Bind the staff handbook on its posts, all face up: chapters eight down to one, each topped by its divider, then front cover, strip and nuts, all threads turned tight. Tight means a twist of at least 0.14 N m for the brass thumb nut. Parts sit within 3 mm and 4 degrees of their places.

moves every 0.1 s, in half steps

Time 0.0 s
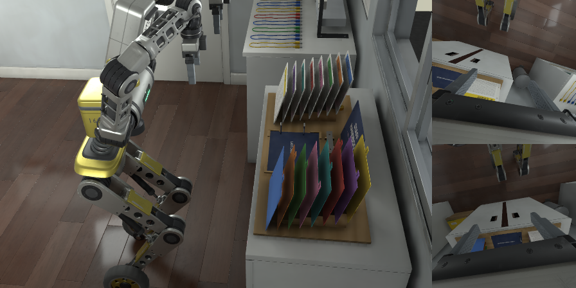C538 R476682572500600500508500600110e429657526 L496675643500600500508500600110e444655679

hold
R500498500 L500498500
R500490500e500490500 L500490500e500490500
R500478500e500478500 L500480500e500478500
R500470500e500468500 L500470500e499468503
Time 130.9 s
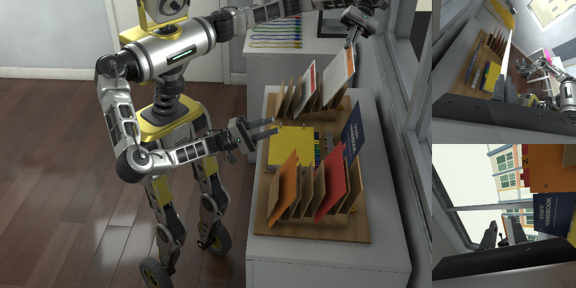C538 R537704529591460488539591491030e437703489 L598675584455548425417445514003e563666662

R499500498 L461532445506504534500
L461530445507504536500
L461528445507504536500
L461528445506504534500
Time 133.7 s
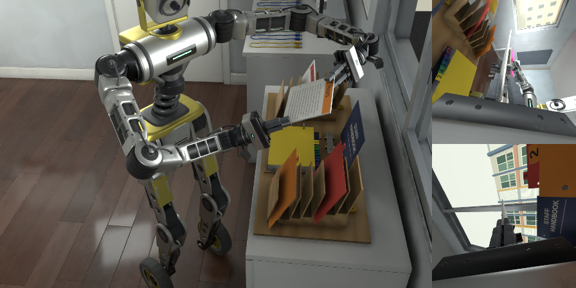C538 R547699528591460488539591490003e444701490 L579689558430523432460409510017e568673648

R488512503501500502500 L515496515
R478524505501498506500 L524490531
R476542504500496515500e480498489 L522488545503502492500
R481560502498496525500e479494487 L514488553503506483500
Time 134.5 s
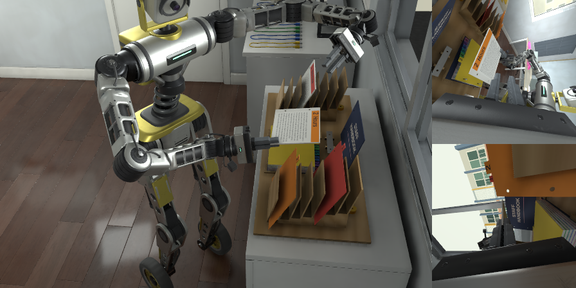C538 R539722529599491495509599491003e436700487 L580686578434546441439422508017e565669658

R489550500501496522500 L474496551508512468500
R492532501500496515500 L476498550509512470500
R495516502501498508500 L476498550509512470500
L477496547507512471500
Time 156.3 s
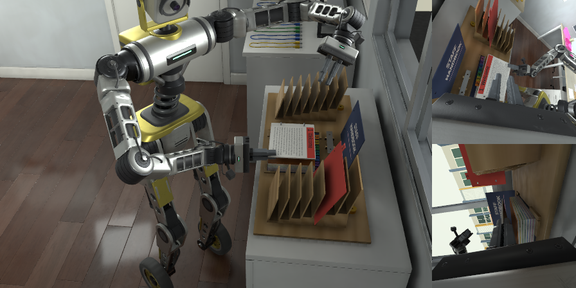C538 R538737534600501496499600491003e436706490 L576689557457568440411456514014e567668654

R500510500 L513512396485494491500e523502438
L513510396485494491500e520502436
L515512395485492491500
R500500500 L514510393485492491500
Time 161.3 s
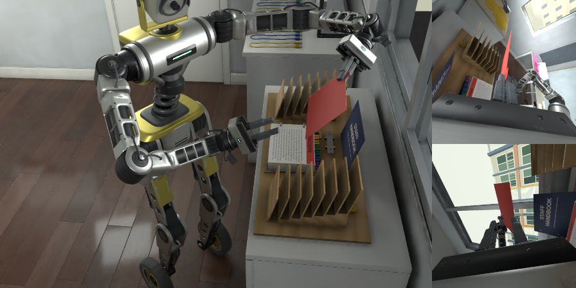C538 R537704529591459488540591490030e436705489 L584679545445541427430430513001e570670641

L484534544507506536500
L484532544507504536500
L484530544506504534500
L488524536506504528500
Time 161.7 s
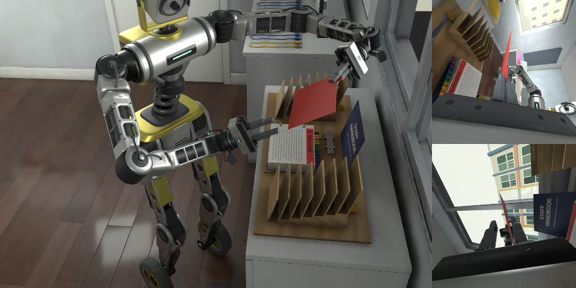C538 R537704529591460489540591490030e436705489 L580686555433528431452413511001e569675647

L493518523504502520500
L496510511
hold
L500500500500500500500
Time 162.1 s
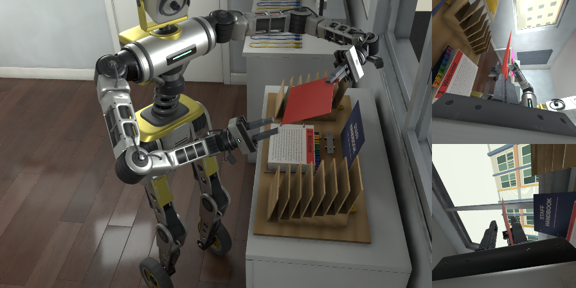C538 R537704529591459488540591490030e436705489 L579689559430523432460409510001e568676648

L500500500
R504498500
R521490497
R539482494e530486504
R546480495e535484504
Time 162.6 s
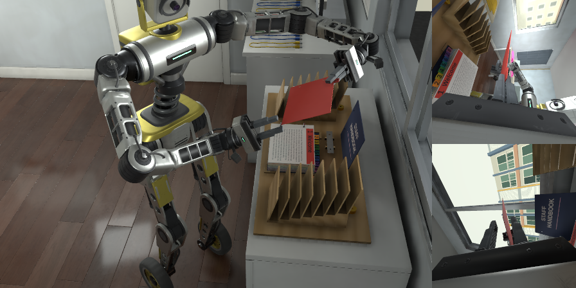C538 R541702528591459488540591490030e439703490 L579688559430523432460409510001e568676648

R542482497
R524490496
hold
hold
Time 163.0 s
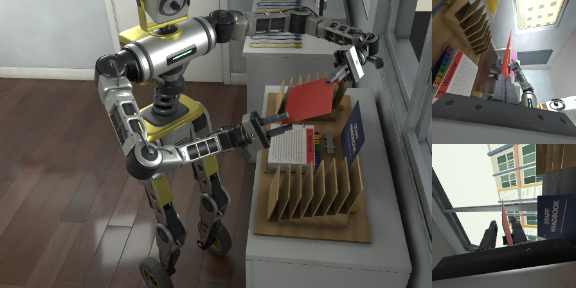C538 R547699528591459488540591490030e443702490 L579689559430523432460409510001e568676648

R498500501500500500470
hold
hold
hold
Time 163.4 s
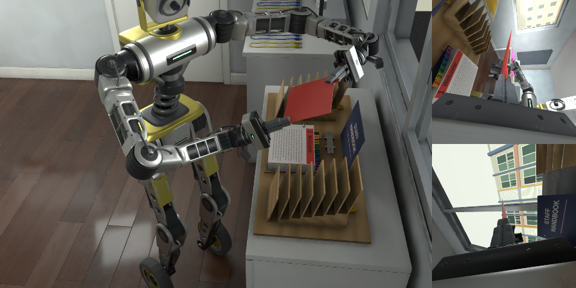C538 R547699528591459488540591490000e443702490 L579689559430523432460409510001e568676648

L500500500500500500516
hold
hold
hold
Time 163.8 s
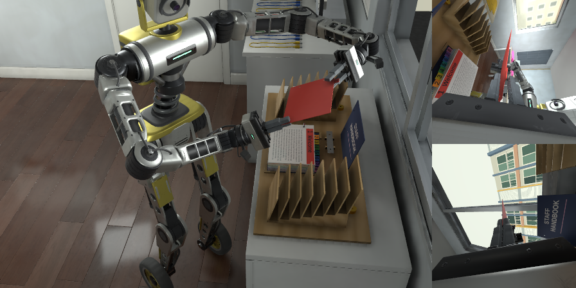C538 R547699528591459488540591490000e443702490 L579689559430523432460409510017e568676648

R498502501 L502498504
R488512503501500502500 L514496516
R478524505501500506500 L526492528499500498500
R478542505498498516500 L523488542501504493500
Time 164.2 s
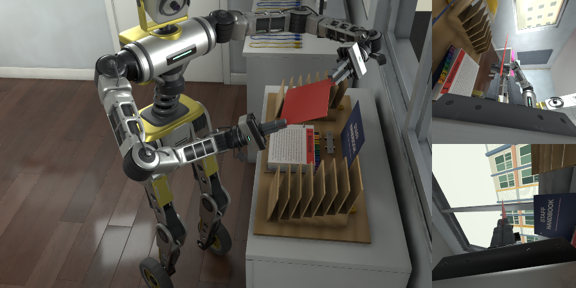C538 R544703529592463489537593491001e441703490 L583688563430524433459409510017e568676649

R482560504498494525500e477494488 L514488553504506485500
R484568503499494531500e478490486 L497492554507508475500
R486566502499494531500e481490487 L481498552509510470500
R486566502499494531500e482490488 L474498551509512470500
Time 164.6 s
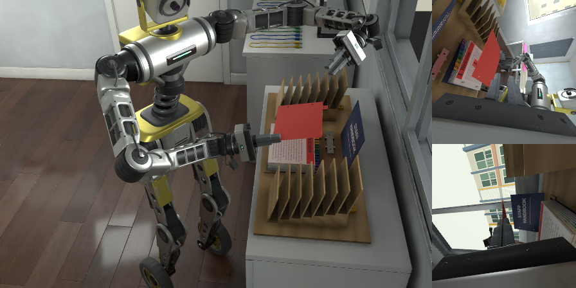C538 R540718529599485494515598491000e436701488 L582686575432541439443418508017e566672655

R486562502500494529500e485490491 L473496549509512470500
R487550501500496524500e490492493 L474498551508512468500
R492532501500498515500e496494495 L474498551508512468500
R496516502500498509500 L476496550509512470500
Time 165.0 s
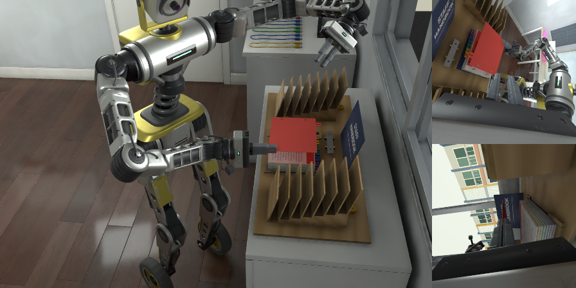C538 R538727530600500496500600491000e434700486 L576685585438558447428431509017e561668665

L479496546508510473500
L484498538507508477500
L488498527506506484500
L494498511503504492500
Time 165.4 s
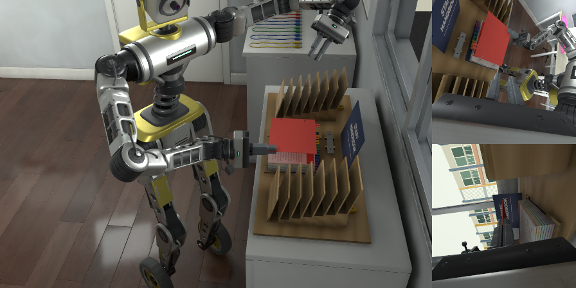C538 R538728530600501497498600490000e434699486 L573685594447571454417445511017e557667671

R500500500 L499500503
hold
hold
R501508513 L514506487495498498500
R503518523 L532514473490498493500
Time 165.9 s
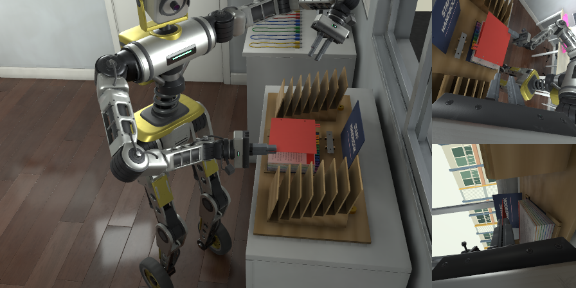C538 R538728531600501497498600490000e435700486 L574685593448571453416446512017e557667671

R504522518 L549522458487496490500
R501522508 L562528447485494487500
R499522503 L568532441483492486500
R498520501 L570532441483492486500e523506464
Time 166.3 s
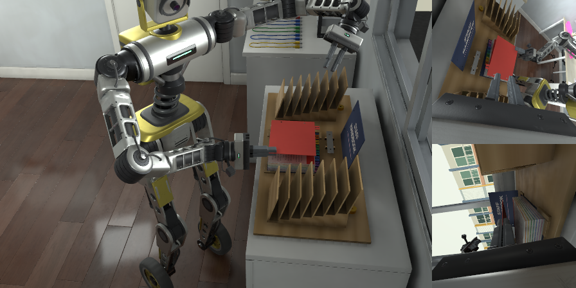C538 R538733533600501497498600490000e436704489 L586691582456570443412455514017e562669664

R500518500 L571532442483492486500e522504462
R500518500 L570530441482492484500
R500512500 L570528441482492484500
L565526445483494486500
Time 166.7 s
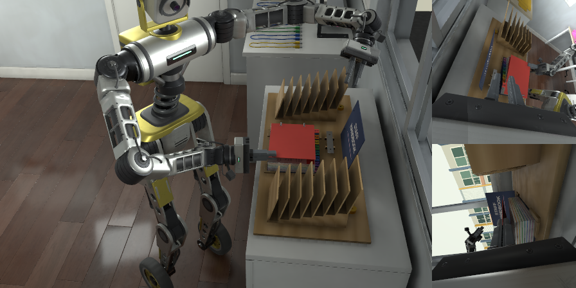C538 R538737533600501497499600491000e436706490 L602698569467566432407467514017e567671654

R500500500500500500500 L551522458486494489500
L535514471490494493500
L518506486
L507502495499500498500
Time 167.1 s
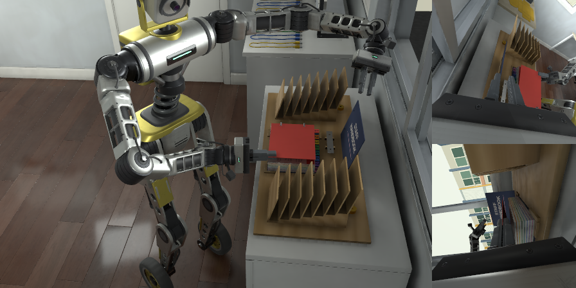C538 R538737533600501497499600491000e436706490 L610701562472562427405473513017e569673647

hold
hold
L492522501
L486544504
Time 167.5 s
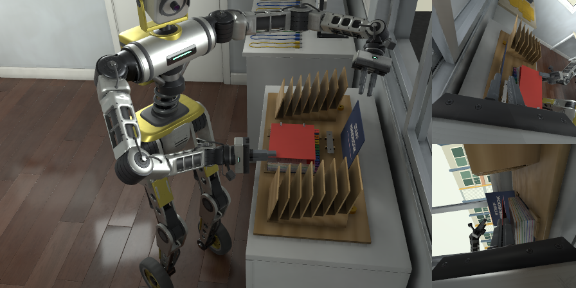C538 R538737533600501497499600491000e436706490 L610703562473562427404474514017e569673647

L484556503
L484558503
L486552502
L490540502
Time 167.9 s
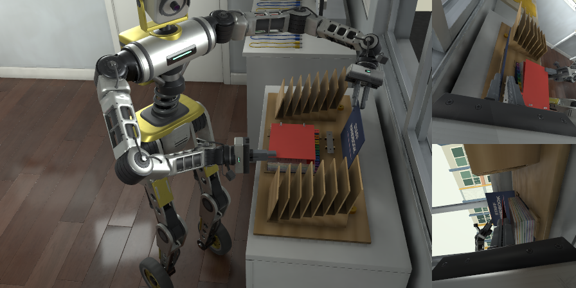C538 R538737533600501497499600491000e436706490 L606715562472562427404474514017e567677650

L496522502
L498506501
hold
R500500500500500500513 L500500500500498500483
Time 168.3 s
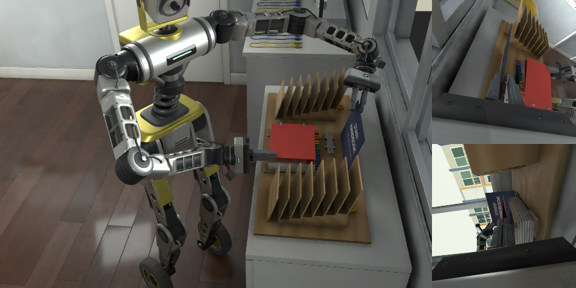C538 R538737533600501497499600491000e436706490 L605718563472562427404474514017e567678651

hold
L500500500500500500500
hold
R498500496 L500494500
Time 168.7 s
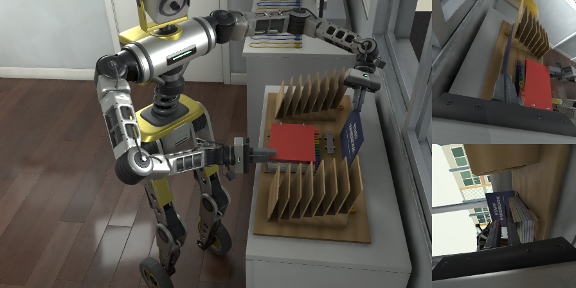C538 R538737533600501497499600491014e436706490 L606718563473562426404474513002e567678651

R495500478 L500476500
R489496461500500500517e479480483 L500452500
R477480462e470472476 L496424500
R466468471500502500500e461472476 L492406501
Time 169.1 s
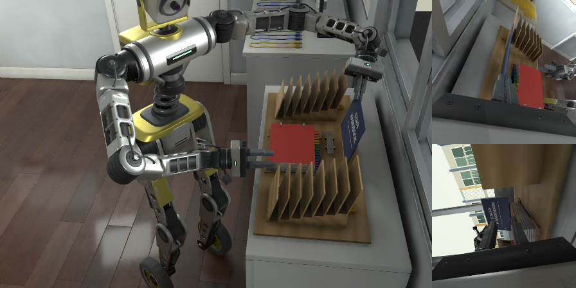C538 R535734526600501497499600491031e432702487 L605706563473562427404474513002e567675652

R469446490500502491500e469480483 L489404500499502503500
R484430503500504480500e486490493 L487414499501502506500
R504426509500506471500 L479444498503502516500
R516428512501506467500 L472472497504502524500
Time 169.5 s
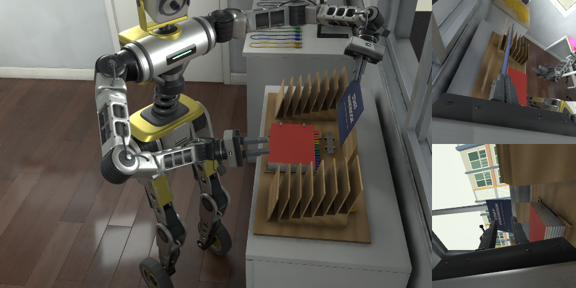C538 R532719527599485493515598491031e428700485 L601690563467561428407466514002e568670651

R521428513502506464500 L469490494505504531500
R520432511502508464500e536518517 L466498493505504535500
R517446508500506471500 L467502495507504536500
R511462506500504480500 L467500495507504536500
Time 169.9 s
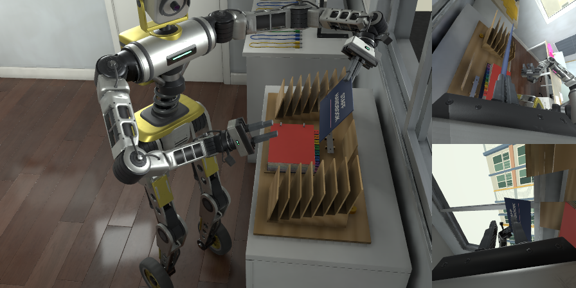C538 R537705529592462489537592490031e435704488 L594689561449553432420442514002e569671647

R504482505500502489500 L465498496506504534500
R501494502 L465498496506504534500
L467498495506504534500
L469500494506504534500
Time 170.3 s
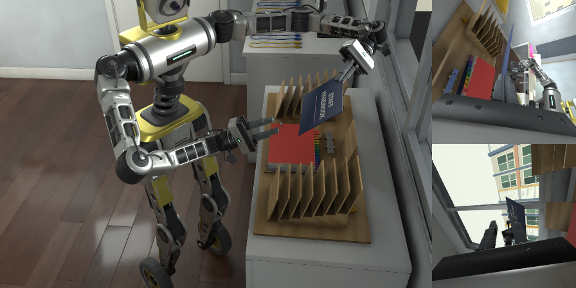C538 R537704529591459488540591490031e436704489 L586689560435541436439422512002e570673644

L469498494506504534500
L470498496506504534500
L476498495503502527500
L483498497504502518500
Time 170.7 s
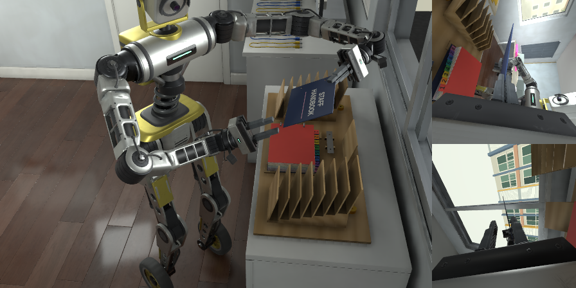C538 R537704529591459488540591490031e436704489 L580689559426528439458410510002e570676643

L491498500502502510500
hold
hold
hold
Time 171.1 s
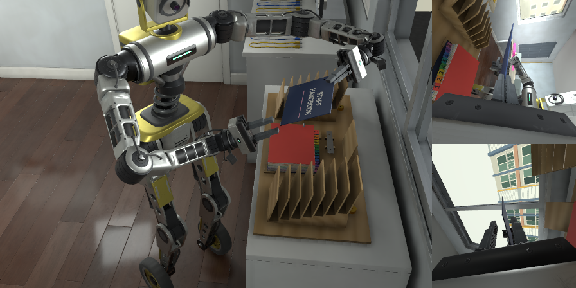C538 R537704529591459488540591490031e436704489 L580688559424526440461409510002e570677642

R521492497
R541482495
R548480494
R541482495
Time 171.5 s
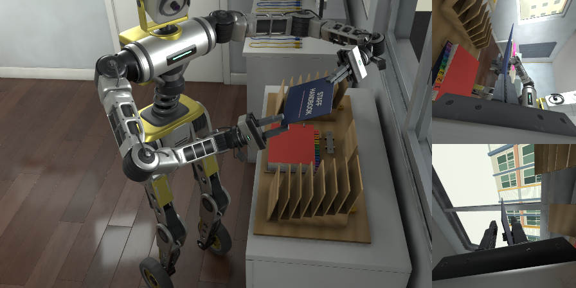C538 R545700528591459488540591490031e441703490 L580689559424526440461409510002e570677642

R524488496
hold
hold
R498500501500500500470
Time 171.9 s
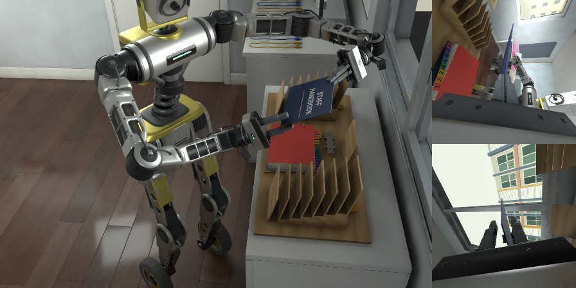C538 R547699528591459488540591490031e443703491 L580688559424526440461409510002e570677642

hold
hold
hold
L500500500500500500515
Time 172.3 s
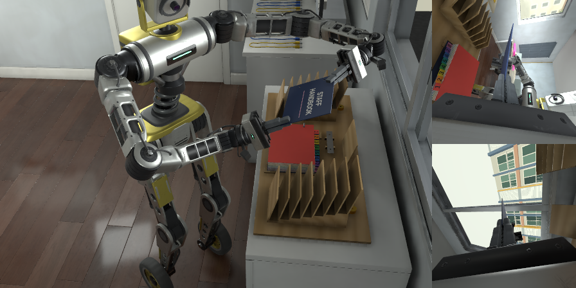C538 R547699528591459488540591490002e443703491 L580689559424526440461409510003e570677642

hold
hold
hold
R498500501 L503500501
R488510503501500502500e495498498 L514496511e500490500
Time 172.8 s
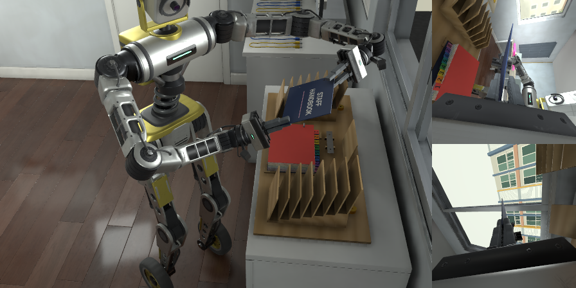C538 R547699528591459488540591490002e443703491 L580688559424526440461409510017e570677642

R478526505501498506500e487500495 L524490524499500498500
R477544503500496515500e478500490 L526486539501500493500
R481560502500496524500e475498489 L519488548502502486500
R485564500500494529500 L498492551503506477500
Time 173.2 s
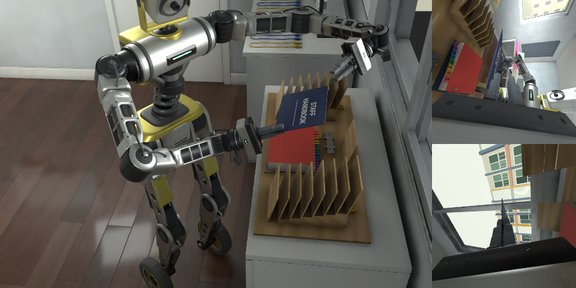C538 R542709529595470490529595491002e439702489 L585686567426531441455411509017e569673645

R485566500499494531500 L480496553505508472500
R485568500499494531500 L472498552506508469500
R486562502500494530500 L472498552506508469500
R487548501500496524500e491488491 L473498553504508470500
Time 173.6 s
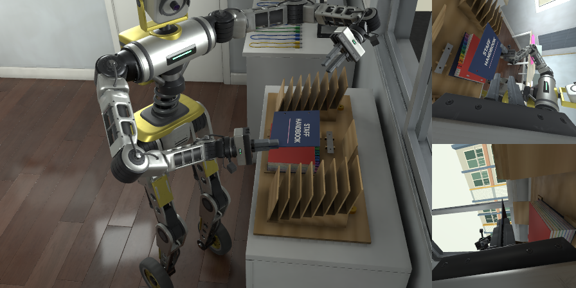C538 R539723529600494495506599491002e434701487 L580686579432550447437423509017e565670657

R491532500500496515500e497488493 L473496553503508468500
R496516500 L474496551506508469500
R498506501501500502500 L477496547505506472500
R500500500 L481498537504506479500
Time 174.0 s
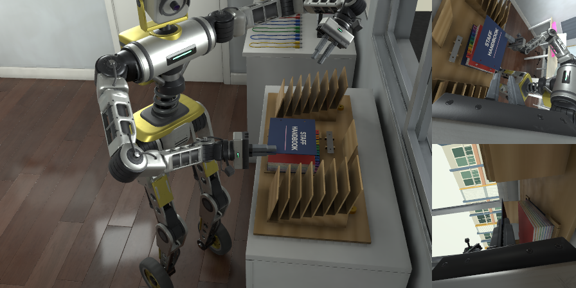C538 R538728529600501497499600491002e433700486 L574685590443567452421440511017e559667668

L487500525502504486500
L495500513501502493500
hold
hold
